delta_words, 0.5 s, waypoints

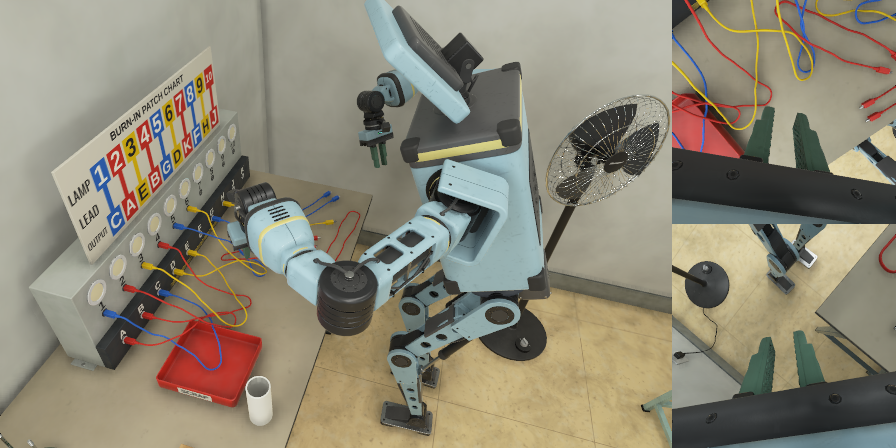R 200 923 1353, 24 91 -33, -80 -1 -60, 22. L -157 828 815, -13 96 26, 89 -1 46, 22. Base. Camera 1016, 3 67 74, 100 -5 0

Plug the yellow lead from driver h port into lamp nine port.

R left 67 down 2 near 48 tipnear 2 ccw 33 tipright 2 L right 12 up 17 near 110 tipnear 3 cw 11 tipright 1
